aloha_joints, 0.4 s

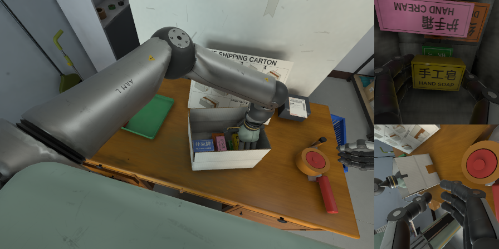R joints 77 87 -90 90 -60 47 -158, 459 -422 203, 16 75 -64, -13 -62 -77, 15, tips 0 -18 145, 23 15 146, 0 15 147, -23 15 146. L joints 91 -13 -117 72 -64 10 14, 481 -121 65, -1 0 -100, 95 30 -1, 77, tips 0 49 145, 23 -46 147, 0 -46 147, -23 -46 147. Torso joints 770. Base. Head 15 57. Camera 122 15 698, 52 15 -84, 26 -96 0
[1.591, -0.226, -2.043, 1.257, -1.118, 0.169, 0.252, 0.61, 0.000, 0.049, 0.145, 0.023, -0.046, 0.147, 0.000, -0.046, 0.147, -0.023, -0.046, 0.147, 1.346, 1.514, -1.562, 1.569, -1.053, 0.824, -2.752, 0.12, 0.000, -0.018, 0.145, 0.023, 0.015, 0.146, 0.000, 0.015, 0.147, -0.023, 0.015, 0.146, 0.770, 0.000, 0.000, 0.000, 0.268, 0.999]

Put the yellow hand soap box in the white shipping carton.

[1.592, -0.226, -2.043, 1.258, -1.118, 0.169, 0.253, 0.67, 0.000, 0.055, 0.145, 0.023, -0.051, 0.147, 0.000, -0.051, 0.147, -0.023, -0.051, 0.147, 1.346, 1.514, -1.562, 1.569, -1.052, 0.824, -2.752, 0.12, 0.000, -0.017, 0.145, 0.023, 0.015, 0.147, 0.000, 0.015, 0.147, -0.023, 0.015, 0.146, 0.771, 0.000, 0.000, 0.000, 0.266, 0.998]
